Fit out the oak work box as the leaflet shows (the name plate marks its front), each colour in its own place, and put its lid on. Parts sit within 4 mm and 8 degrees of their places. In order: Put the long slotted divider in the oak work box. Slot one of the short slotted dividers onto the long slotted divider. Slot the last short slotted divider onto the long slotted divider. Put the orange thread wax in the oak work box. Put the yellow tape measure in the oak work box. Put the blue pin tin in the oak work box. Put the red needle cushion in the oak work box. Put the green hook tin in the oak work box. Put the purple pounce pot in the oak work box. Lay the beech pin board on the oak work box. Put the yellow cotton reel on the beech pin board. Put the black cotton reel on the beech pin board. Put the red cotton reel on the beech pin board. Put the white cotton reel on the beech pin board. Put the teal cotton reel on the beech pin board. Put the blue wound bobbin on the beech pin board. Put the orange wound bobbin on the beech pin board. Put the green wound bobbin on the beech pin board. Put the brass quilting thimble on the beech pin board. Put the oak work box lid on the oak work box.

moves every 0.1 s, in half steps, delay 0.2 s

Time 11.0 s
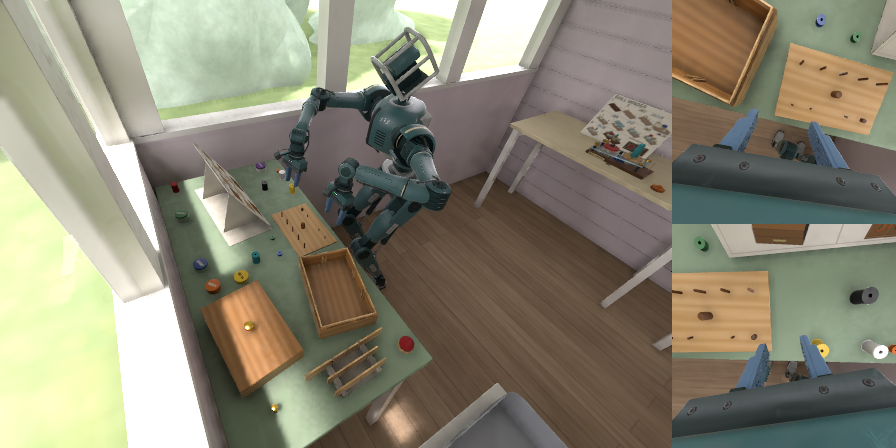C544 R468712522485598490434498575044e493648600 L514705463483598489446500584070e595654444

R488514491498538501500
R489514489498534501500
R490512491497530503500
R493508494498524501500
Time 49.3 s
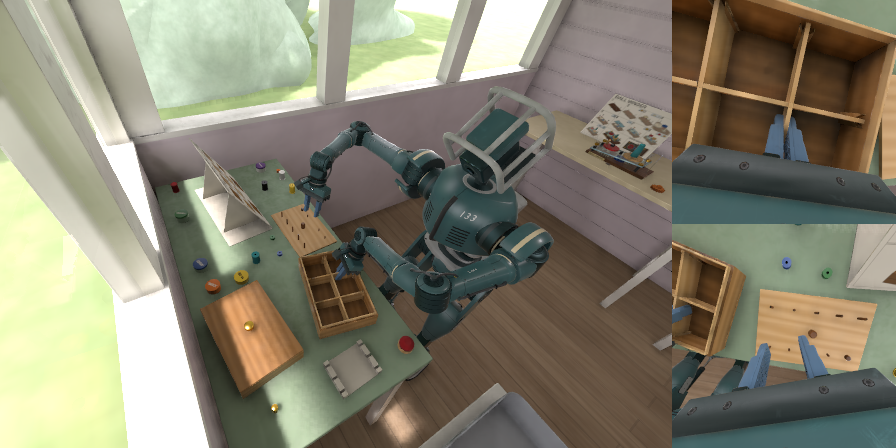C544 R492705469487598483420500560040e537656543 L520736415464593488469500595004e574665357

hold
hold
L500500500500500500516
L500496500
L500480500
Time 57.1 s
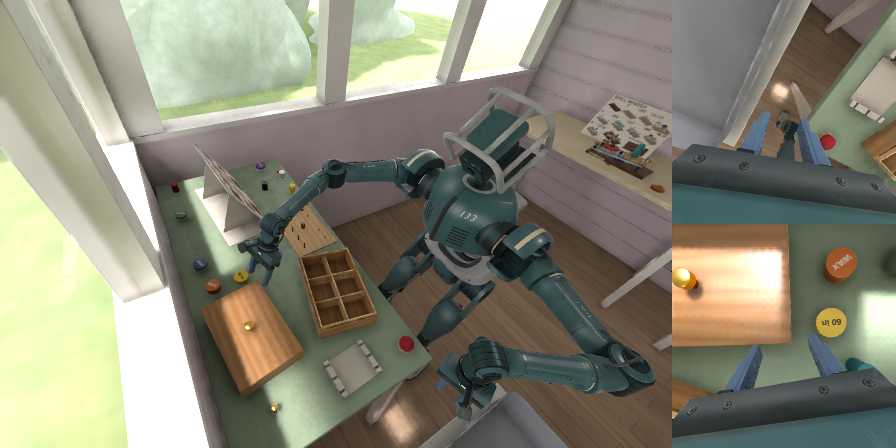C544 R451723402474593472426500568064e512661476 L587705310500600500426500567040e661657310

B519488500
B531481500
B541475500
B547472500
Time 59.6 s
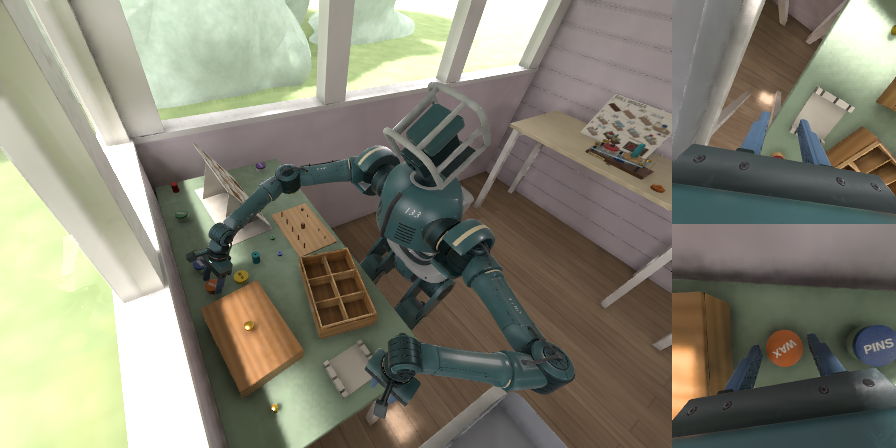C544 R411737401475593472426500567064e471669473 L545705311500600500426500567040e620657310

hold
R500500500500500500460
R499500502500500500460
R500500500500500500460
R500500500500500500460
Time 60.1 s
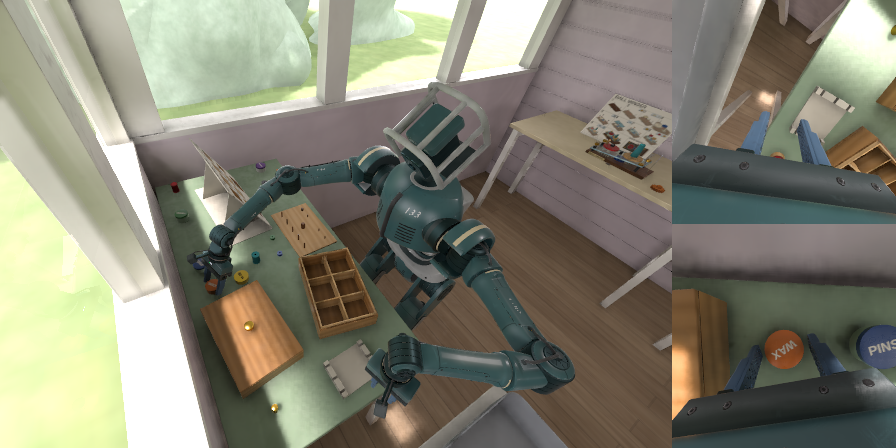C544 R411738401475593472426500567060e471669472 L546705311500600500426500567040e620657310

R500500500500500500490
R500500500500500500490
R500500500500500500490
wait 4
R500478500500498500500
R503454499500494500500
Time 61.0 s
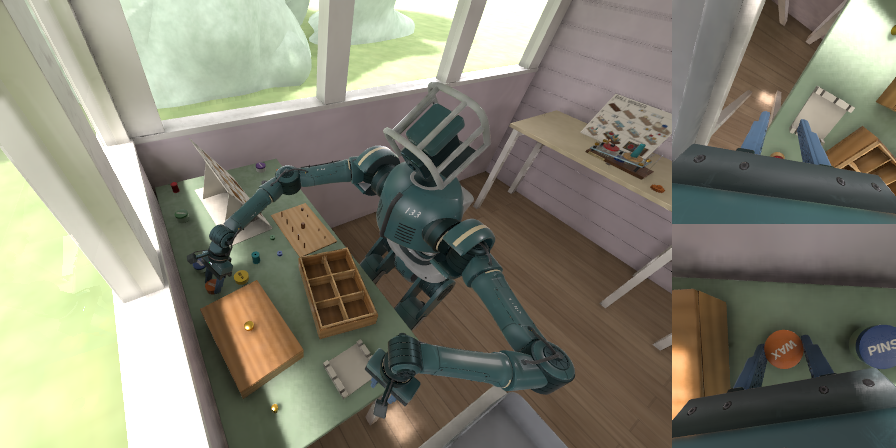C544 R411738401475593472426500567048e471669472 L546705311500600500426500567040e620657310

R518430497500484500500
R539420493500476500500
R564432489500472500500
R590456485499472497500
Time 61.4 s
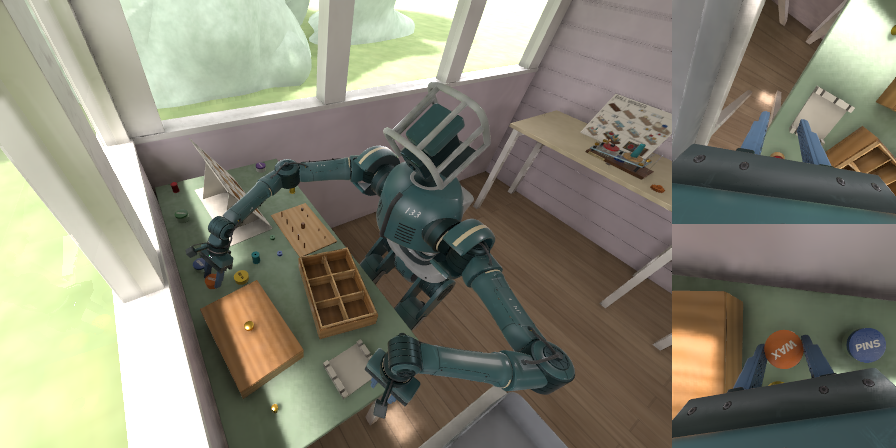C544 R413726400477593470420499560048e470665476 L545705311500600500426500567040e620657310

R602478483499474497500
R607492484501476498500
R610500483501476498500
R611502481501476498500e501486510
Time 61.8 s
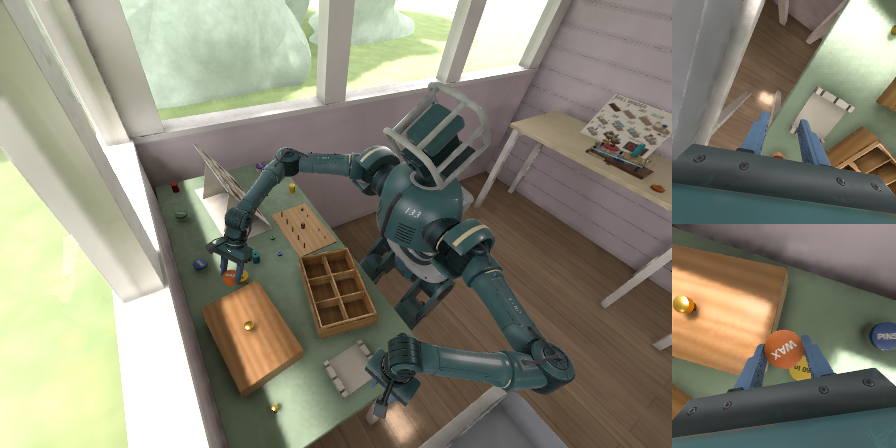C544 R433718397484592466410500543048e470658485 L546705311500600500426500567040e620657310

R608502482500476500500
R610500483500478500500
R610500483501478498500
R608500482501476498500
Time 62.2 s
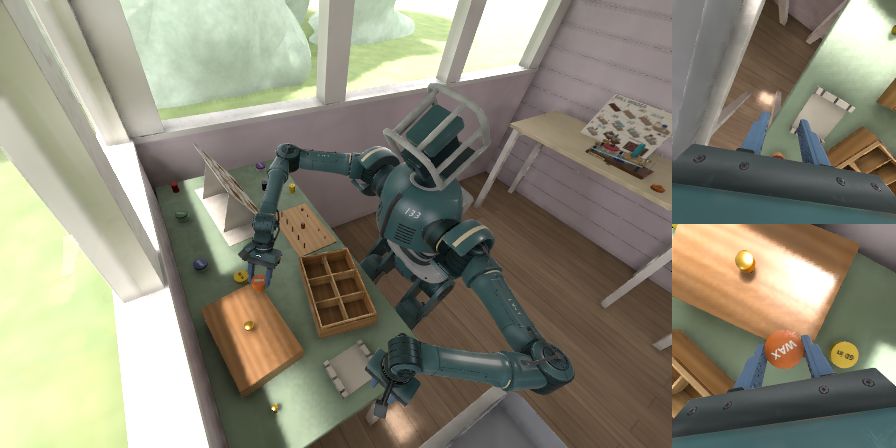C544 R461718393490593463403499524048e470655488 L546705311500600500426500567040e620658310

R608500482498476499500
R607500484498478499500
R609502485500478500500
R608502482501476498500
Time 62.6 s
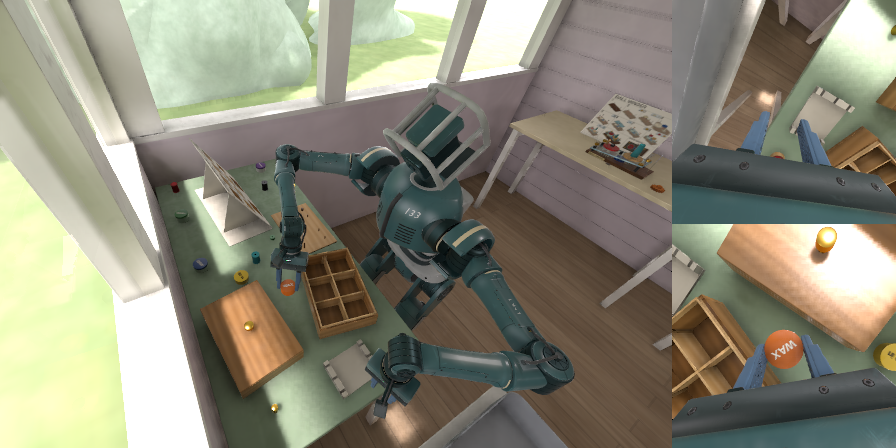C544 R482718390497592462400500508048e470655485 L545705311500600500426500567040e620658310

R608500482501476498500e506494446
R607500484500478500500e508494442
R609500485500478500500e511496437
R606500485500478500500e515498435 Le499502502
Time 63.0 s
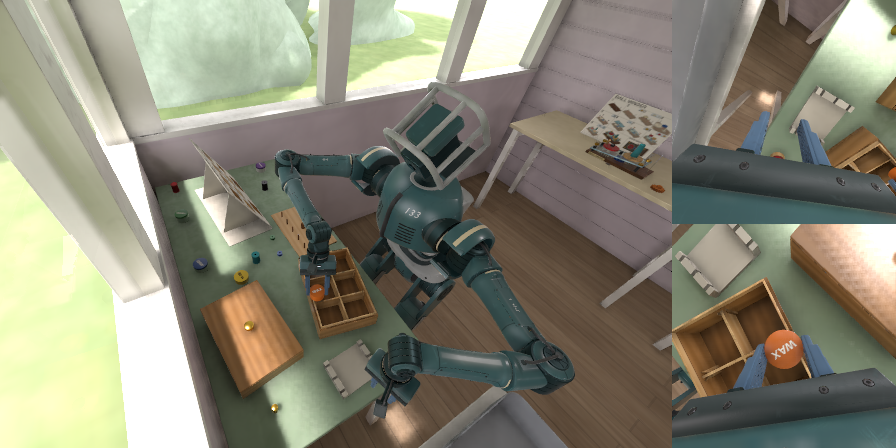C544 R506718386503593463400500491048e471655475 L545705311500600500426500567040e620658310

R597500485498480499500e517500440
R586500488498482499500
R563498491500486500500
R540500495501490498500
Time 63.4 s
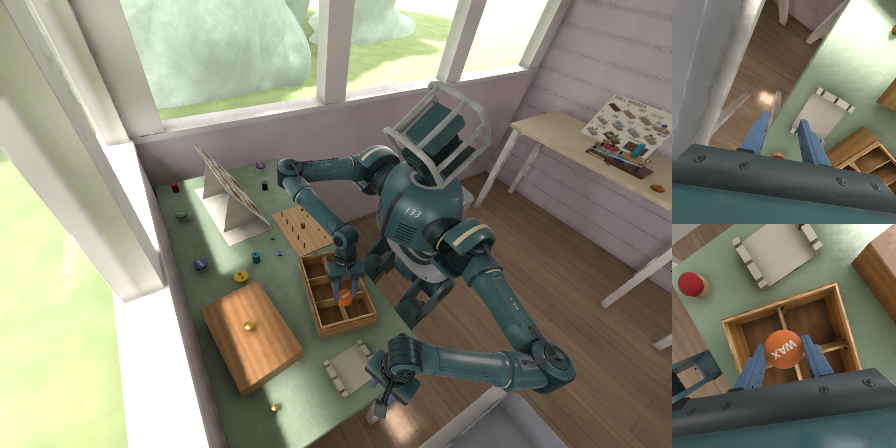C544 R530718383510592463404500473048e475654458 L545705311500600500426500567040e620657310

R518500497
hold
hold
hold
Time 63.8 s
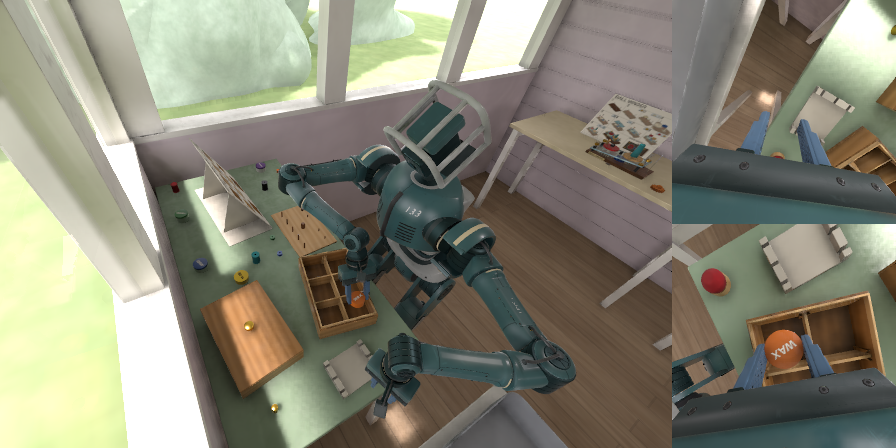C544 R536718382512593464405500469048e476654454 L545705311500600500426500567040e620657310

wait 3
R504516500
R509534501
R507544500
R503548499
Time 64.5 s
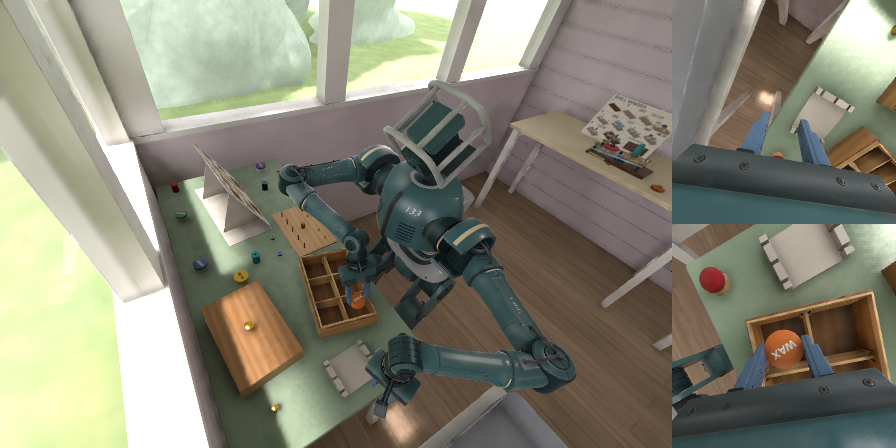C544 R537720382512593464405501469048e476655454 L546705311500600500426500567040e620657310

R500548500
R499548502
R500538500e503516495
R500524500
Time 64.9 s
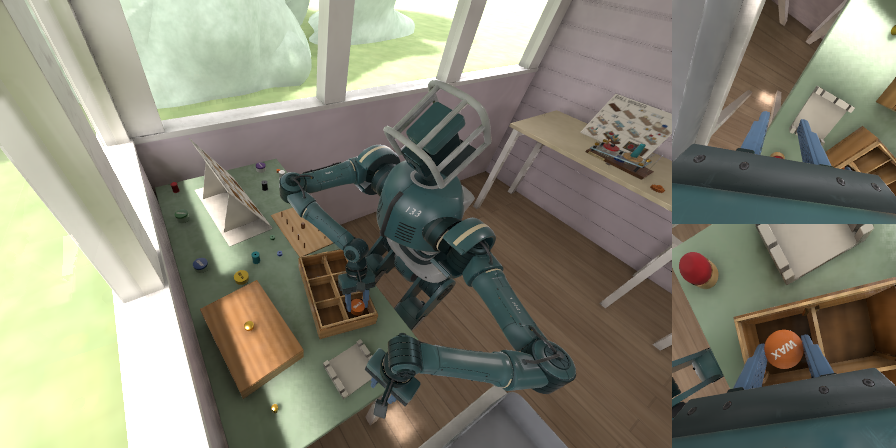C544 R537731382512593464405501469048e477662452 L546705311500600500426500567040e620657310

R500510500
hold
hold
hold
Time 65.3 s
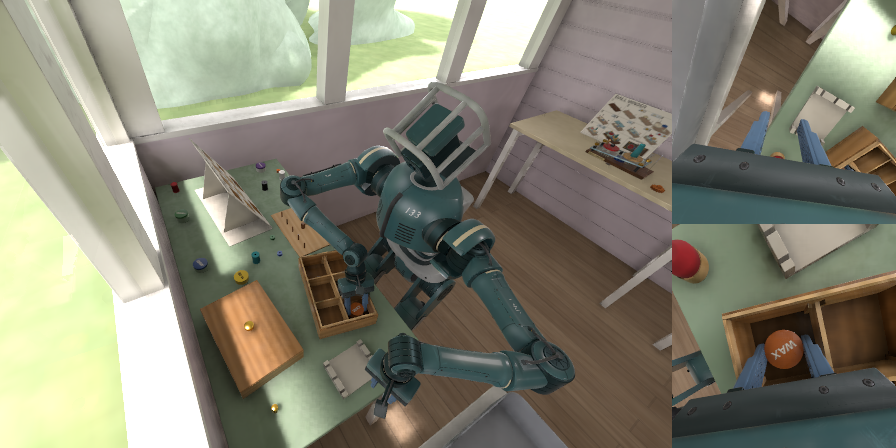C544 R537735382512592464405500469048e477665452 L546705311500600500426500567040e620658310

R500502500500500500510
R500502500500500500507
hold
hold
R500488500
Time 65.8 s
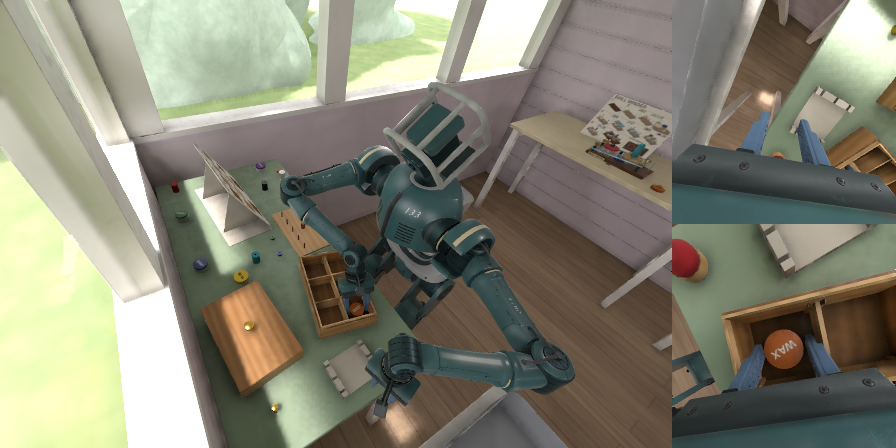C544 R537736382512593464405500469055e478665452 L545705311500600500426500567040e620658310

R500466500
R500448500
R500438500
R495440501502502501511
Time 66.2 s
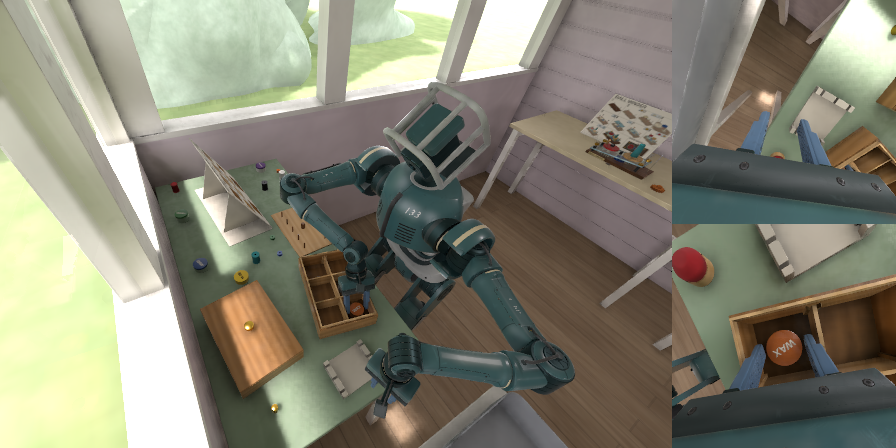C544 R537731382512593464405500469055e477663452 L545705311500600500426500567040e620658310

R483456506503506499500
R458474512504510500500
R425488521509514501500
R405496528511518502500
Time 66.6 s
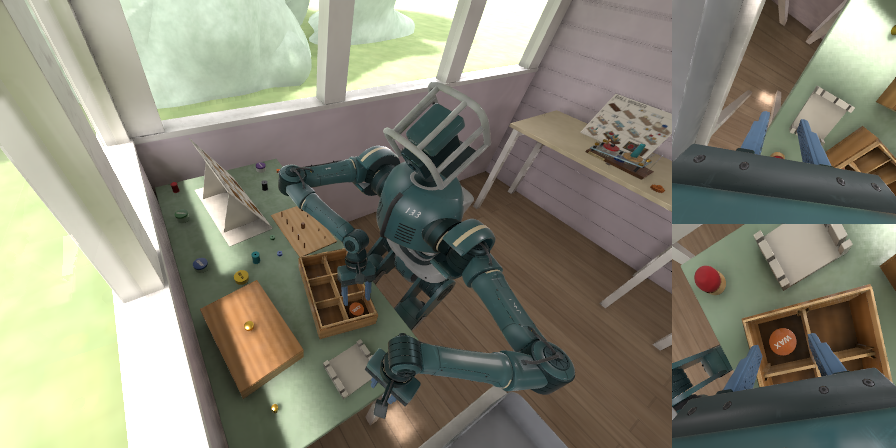C544 R534720383511593465404501472066e476656454 L546705311500600500426500567040e620658310

R398500531512518500500e483488564
R397504530510518499500e487490562 Le499500497
R397504530510518499500
R396504532511518502500
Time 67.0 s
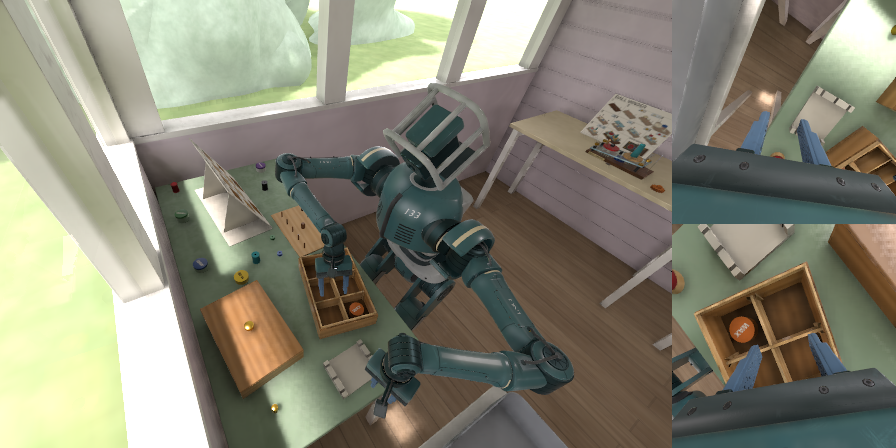C544 R510719390506596472401502487066e471653470 L546705311501600500426500567040e620658310

R397506533511518502500
R397504533512518500500
R396504532512518500500
R397504530511518502500
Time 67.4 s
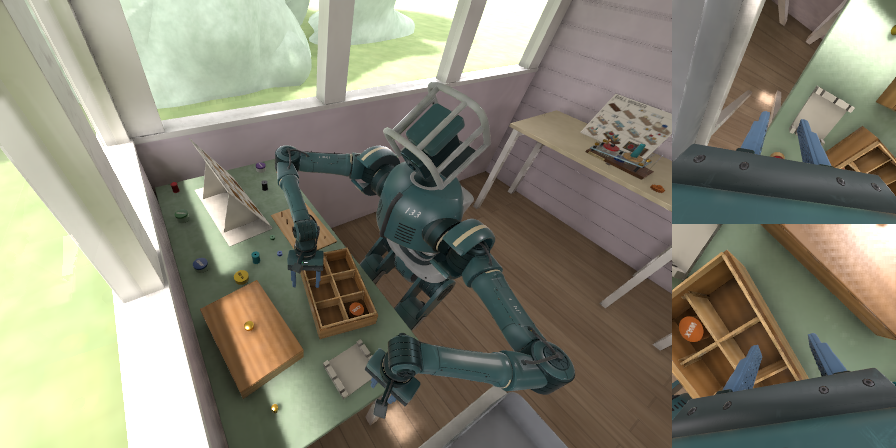C544 R490720396503598478400503499066e470653479 L546705311500600500426500567040e620658310

R398504531509518501500
R397504533510518499500
R396504532512518500500
R397506530511518502500
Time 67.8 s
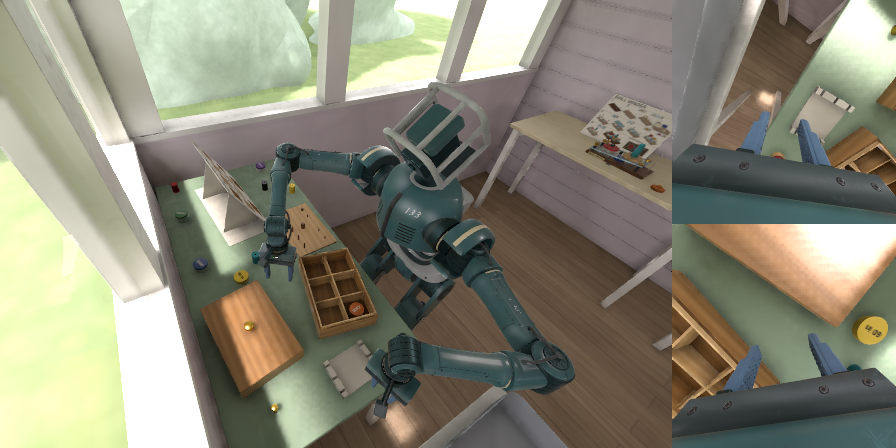C544 R467721403501599486401503513066e470654485 L546705311500600500426500567040e620658310

R399506529511520502500
R406512531511520502500
R418522526512518500500
R441530518509514501500
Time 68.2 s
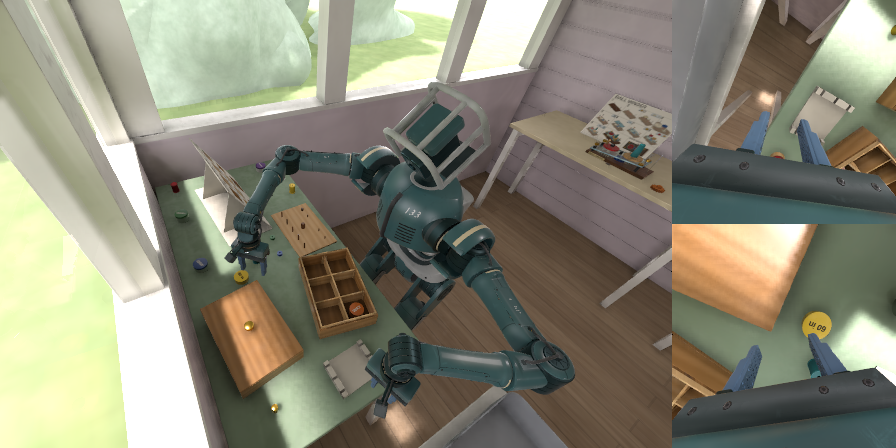C544 R444722410500600494404501528066e470655484 L546705311500600500426500567040e620658310

R469530510504510500500
R489522503502506501500
R498510499502502501500
hold
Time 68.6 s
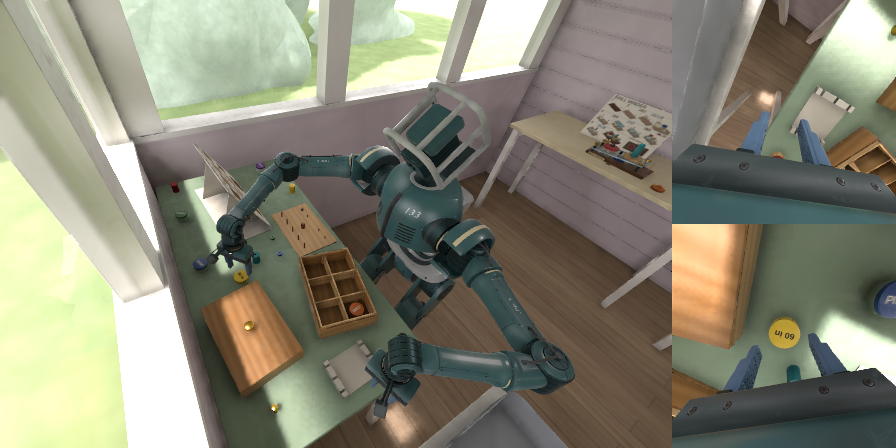C544 R433728413500600500407500538066e470659478 L545705311500600500426500567040e620658310

hold
R500500500
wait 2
R500516500
R498530499
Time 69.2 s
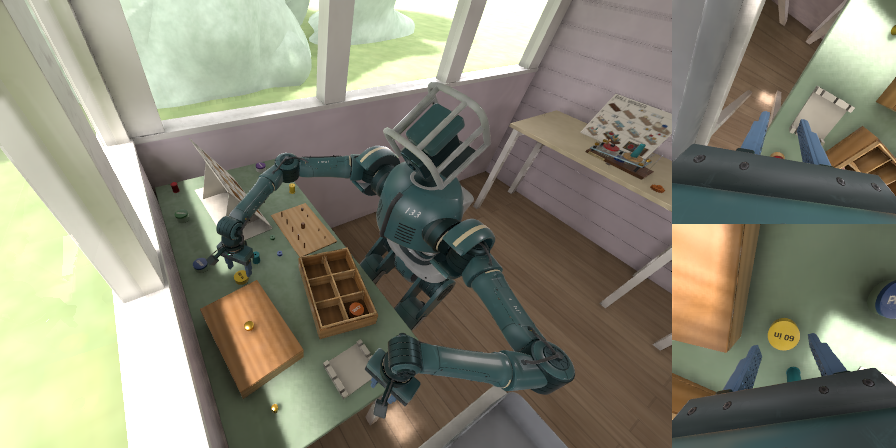C544 R433729413500600500407500538066e470660477 L546705311500600500426500567040e620658310

R498538499e500512488
R500538500
R500530500
R500524500
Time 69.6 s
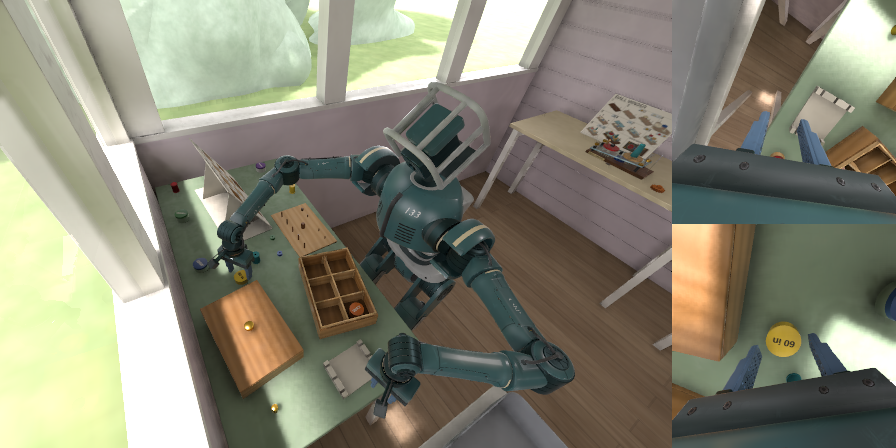C544 R433735413500600500407500538066e470662476 L546705311500600500426500567040e620658310

R500514500
hold
hold
R500500500500500500460
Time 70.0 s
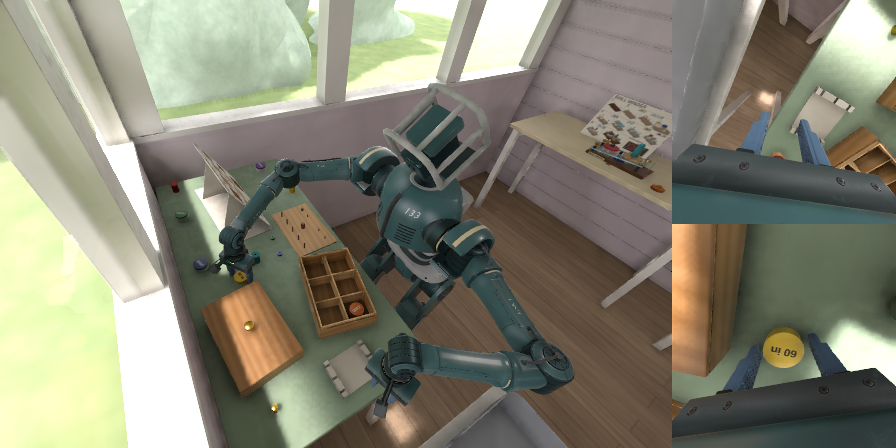C544 R433740413500600500407500538066e470664475 L545705311500600500426500567040e620658310

R500500500500500500460
R501500498500500500460
R500500500500500500460
R500500500500500500490
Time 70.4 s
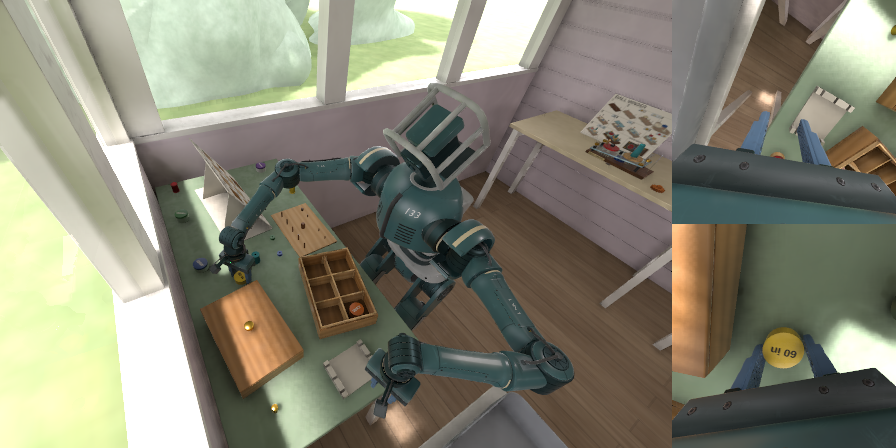C544 R433740413500600500407500538051e470664475 L545705311500600500426500567040e620658310

R500500500500500500490
R500500500500500500490
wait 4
R500480500 Le500490500
R503460499
R510438494500502500500
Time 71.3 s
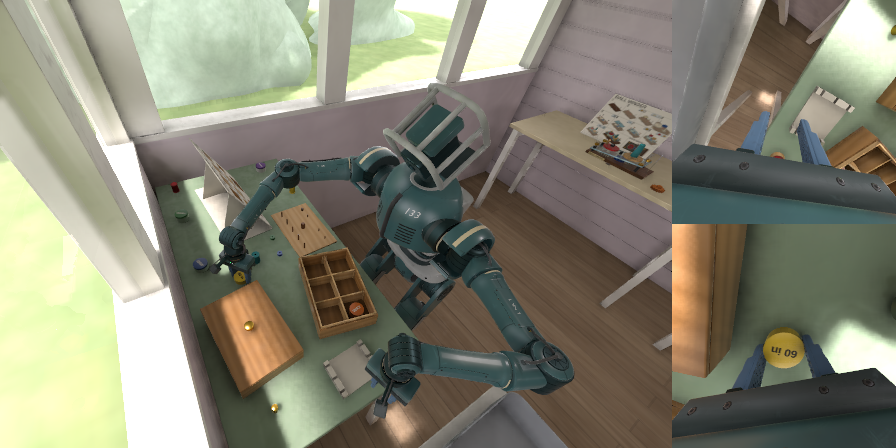C544 R433739413500600500407500538050e470664475 L545705311500600500426500567040e620658310

R525426489
R548430477500502500500
R569450469500504500500
R582472462501504498500
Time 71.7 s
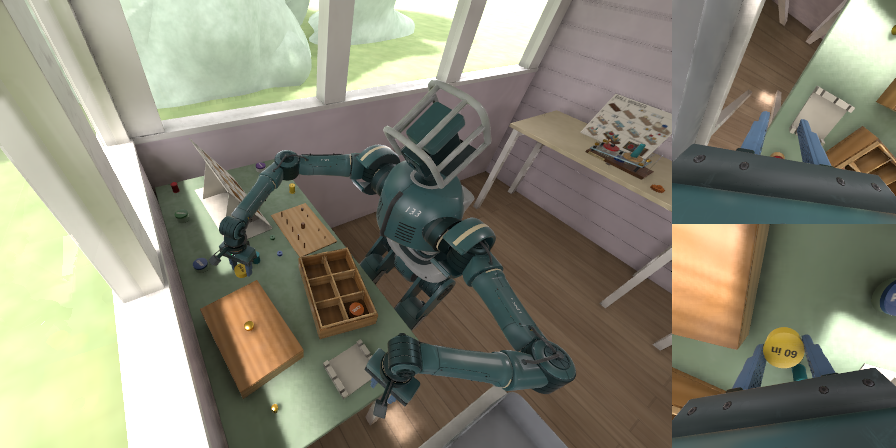C544 R437725411499600500408499539050e470657477 L546705311501600500426500567040e620657310

R587488458
R590498458500502500500
R590498458
R590500458500502500500
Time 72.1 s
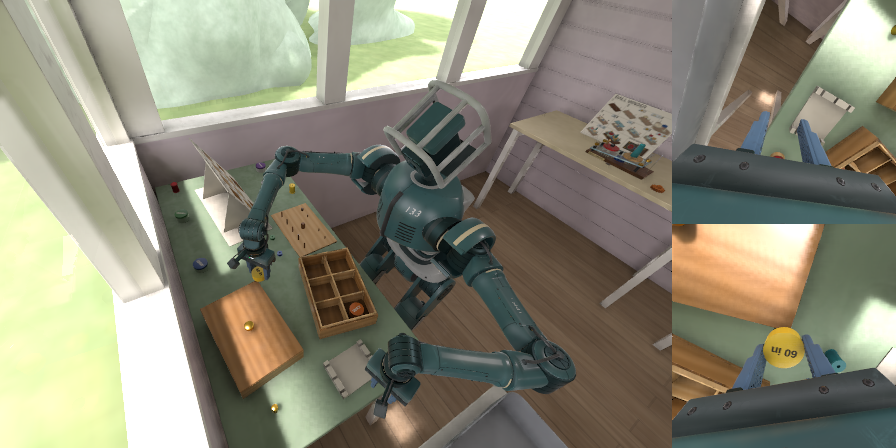C544 R456720403500600500409500541050e471652476 L546705311500600500426500567040e620657310

R590500458499502497500e509488461
R589500459499502497500
R589500459500502500500
R590500458500502500500
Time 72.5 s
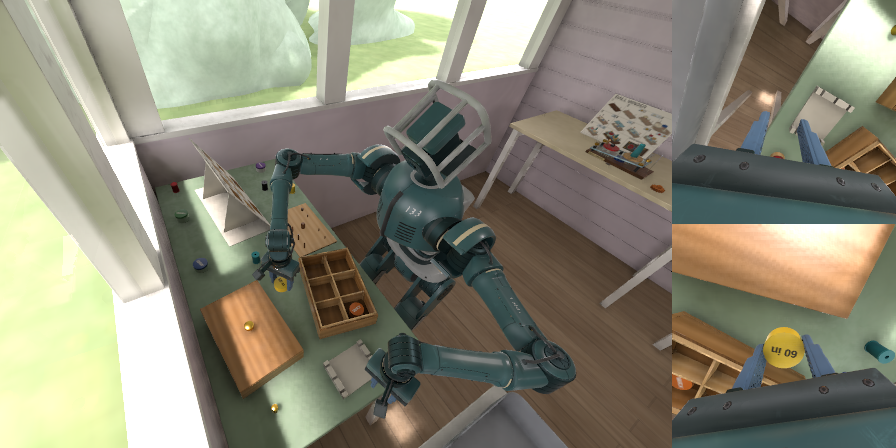C544 R476719394500600500409500542050e472650469 L545705311500600500426500567040e620657310

R590500458500502500500
R591500459500502500500
R589500459500502500500
R580500463498502499500
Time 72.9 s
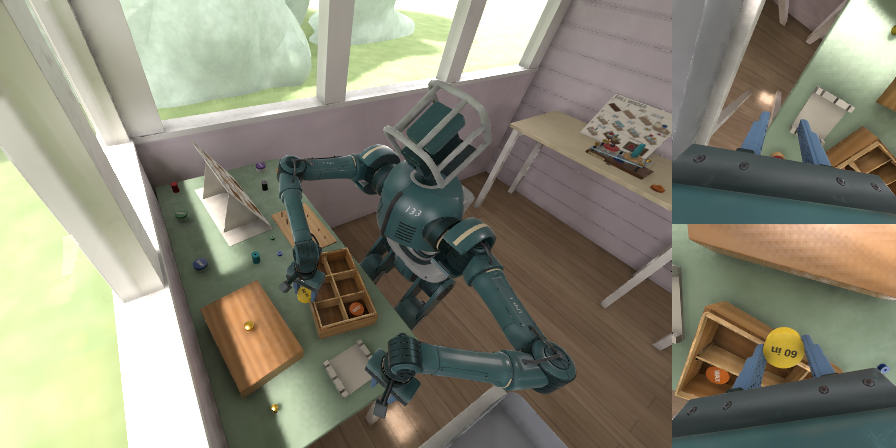C544 R496720384500600500410499544050e476649457 L546705311500600500426500567040e620657310

R567500469498502499500
R547500479
R530500485
R514500492
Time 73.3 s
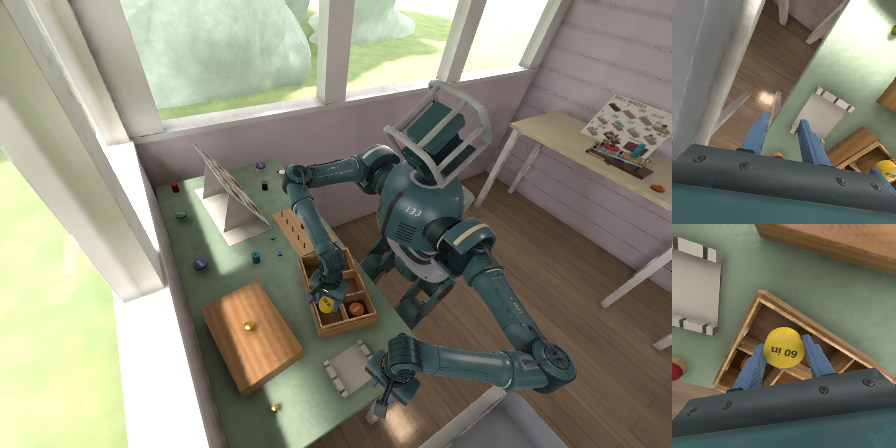C544 R512720377500600500411500545050e482649445 L546705311500600500426500567040e620657310

hold
hold
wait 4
R500516500
R499534502
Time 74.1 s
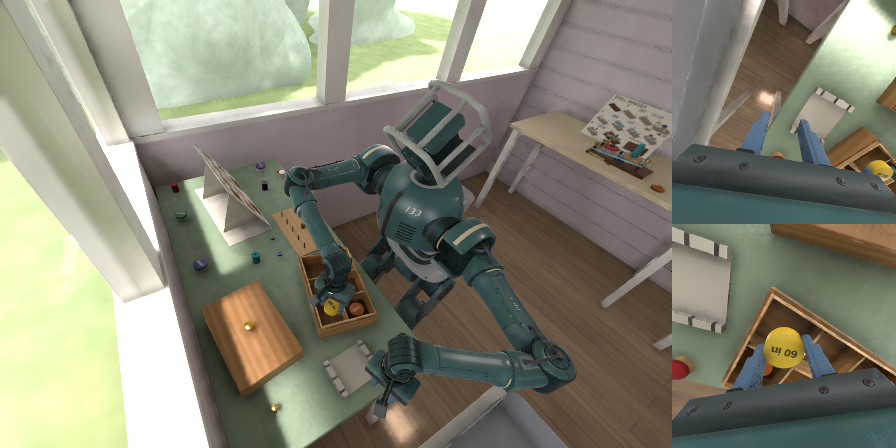C544 R515720376500600500411500545050e483649442 L546705311500600500426500567040e620657310

R501546503
R500548500
R500550500
R500546500
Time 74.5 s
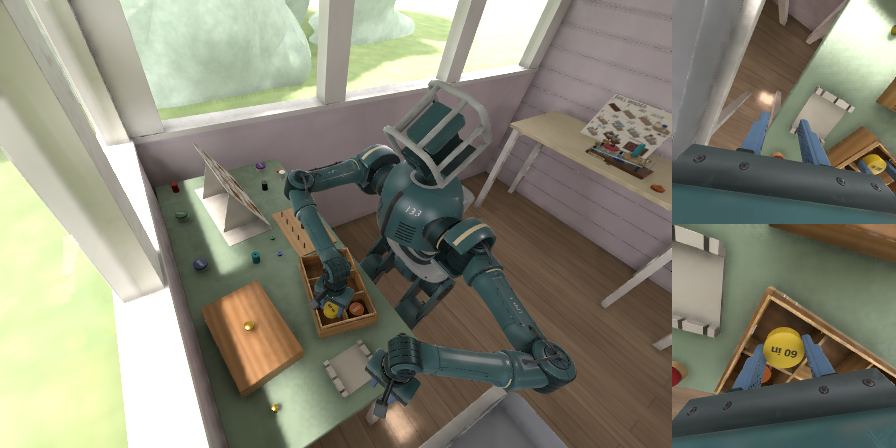C544 R515726376500600500411500545050e483652442 L546705311500600500426500567040e620657310

R500536500
R500524500
R500514500
R500504500502500501500
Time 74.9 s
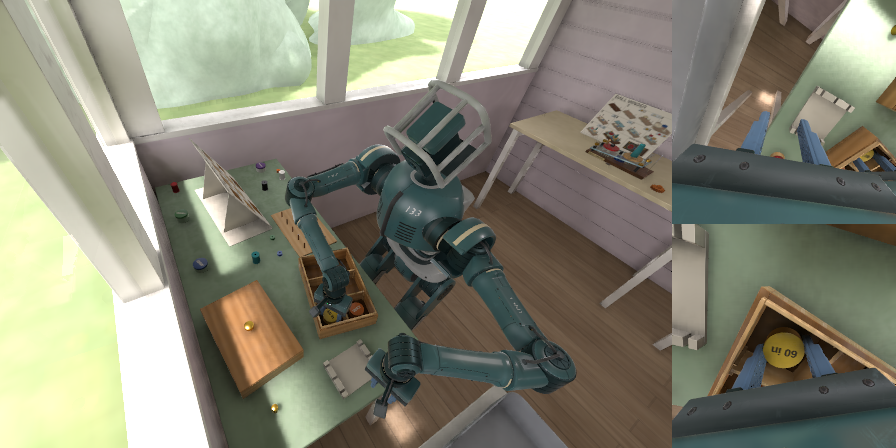C544 R515736376500600500411500545050e484658441 L546705311500600500426500567040e620657310

hold
hold
R500500500500500500510
R500500500500500500507
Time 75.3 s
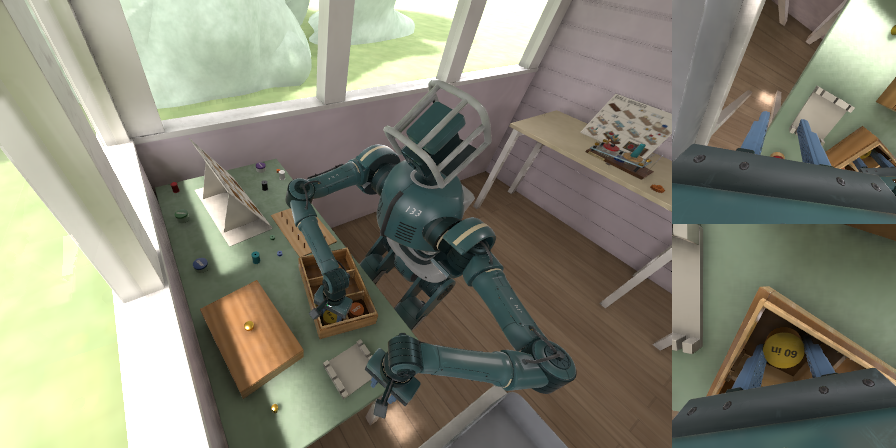C544 R515737376500600500411499545050e484659440 L546705311500600500426500567040e620657310

hold
hold
R500490500
R500470500
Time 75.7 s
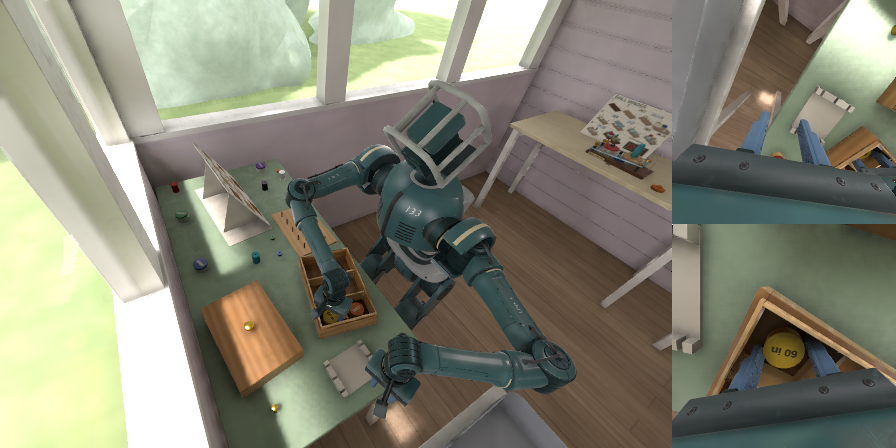C544 R515737376500600500411499545057e484659440 L546705311500600500426500567040e620657310

R500450500
R500436500
R495438501500502500509
R486454504498504499500
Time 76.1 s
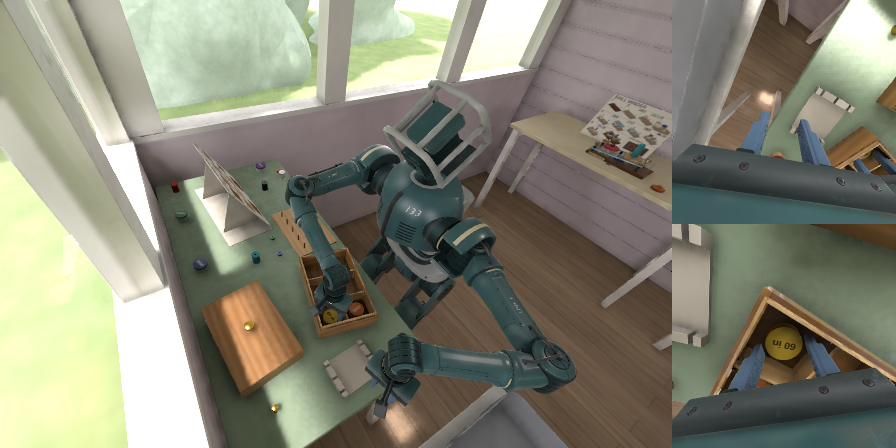C544 R515729376499600500411499545057e484653441 L546705311500600500426500567040e620657310

R467472513497508501500
R436486525495514504500
R415496534494518506500e471484557
R406502538495518509500
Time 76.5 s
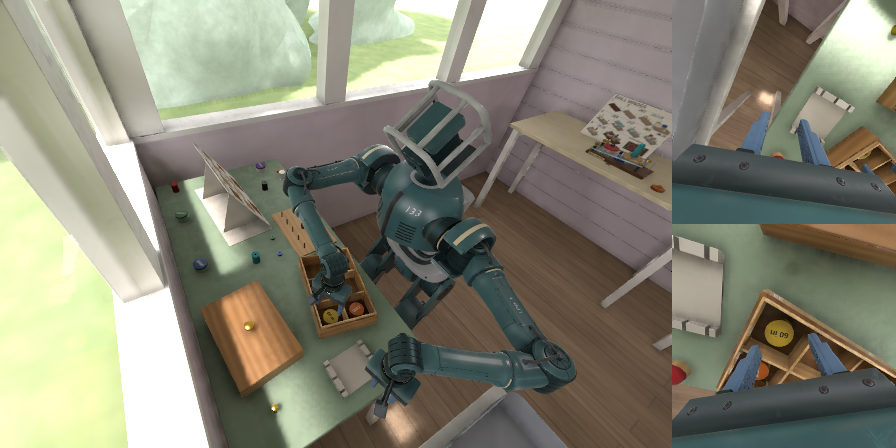C544 R509720378499600498413500549066e480649448 L546705311500600500426500567040e620657310

R403504538495518509500
R402506540494518506500
R402506540494516506500
R402506540495516509500
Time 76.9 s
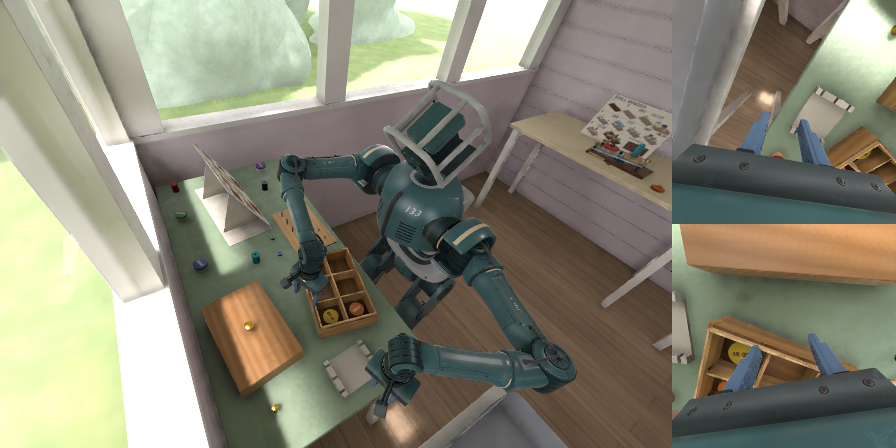C544 R491721385493600495420497560066e475647458 L546705311500600500426500567040e620657310

R403506538495518509500
R402506537494518506500
R401506539494518506500
R401506539495518509500
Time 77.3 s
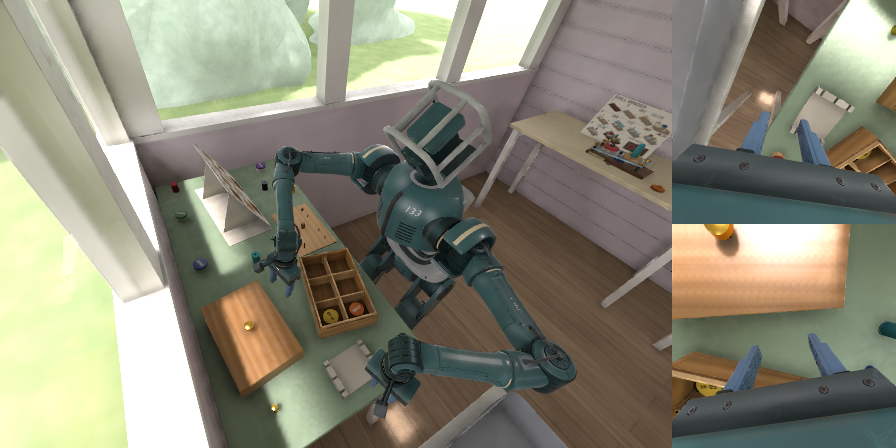C544 R467722395487599492430497571066e471649474 L546705311500600500426500567040e620657310

R403506538495518509500
R402506540493518508500
R402506540493518508500e498508524
R402504540496518507500e499506513
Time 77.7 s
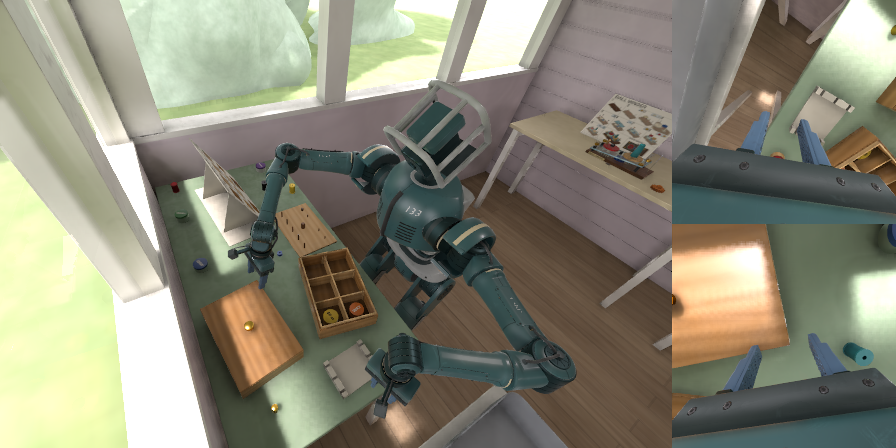C544 R447723402481598490439496579066e470651480 L546705311500600500426500567040e620657310

R402504540495518509500e498512508
R402506540493516508500e499514509
R402504540493516508500
R402504540495518509500
